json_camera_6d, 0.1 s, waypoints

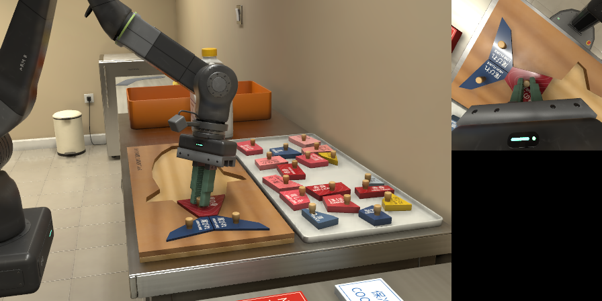R -50 94 955, -13 99 9, -80 -16 58, 13. Base. Camera 417, -2 -95 -30
{"arm": {"position": [-0.050, 0.094, 0.955], "rotation": [-0.586, -0.003, -0.810, -0.799, -0.164, 0.578], "gripper": 0.013}, "base": [0.000, 0.000, 0.000]}

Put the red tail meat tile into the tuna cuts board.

{"arm": {"position": [-0.050, 0.096, 0.955], "rotation": [-0.583, -0.003, -0.812, -0.801, -0.160, 0.576], "gripper": 0.027}, "base": [0.000, 0.000, 0.001]}
